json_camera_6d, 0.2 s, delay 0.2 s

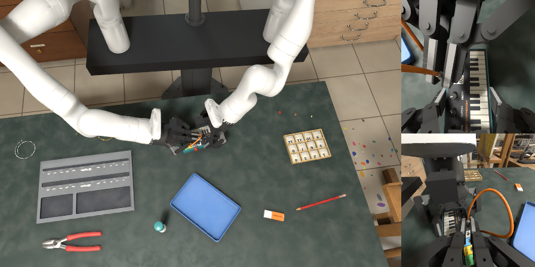R -22 14 923, 88 13 46, 6 93 -37, 7. L 14 5 988, -49 46 74, -31 -88 35, 69. Camera 1744, 1 -37 -93
{"right": {"position": [-0.022, 0.014, 0.923], "rotation": [0.479, -0.352, -0.804, 0.059, 0.927, -0.371], "gripper": 0.007}, "left": {"position": [0.014, 0.005, 0.988], "rotation": [-0.816, 0.060, -0.576, -0.311, -0.885, 0.348], "gripper": 0.069}}

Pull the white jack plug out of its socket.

{"right": {"position": [-0.022, 0.014, 0.923], "rotation": [0.479, -0.351, -0.804, 0.057, 0.927, -0.371], "gripper": 0.000}, "left": {"position": [0.015, 0.006, 0.993], "rotation": [-0.818, 0.066, -0.572, -0.312, -0.885, 0.345], "gripper": 0.059}}
